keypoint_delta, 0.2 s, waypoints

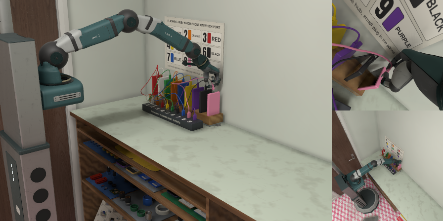R 229 546 1975, 13 99 -9, 80 -5 60, 2, tips 18 34 107, 19 58 107, 6 45 63. Base. Camera 732, 0 32 95, 100 1 0

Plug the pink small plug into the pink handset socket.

R500505501504499503496499498t501511494i502490494m500500501
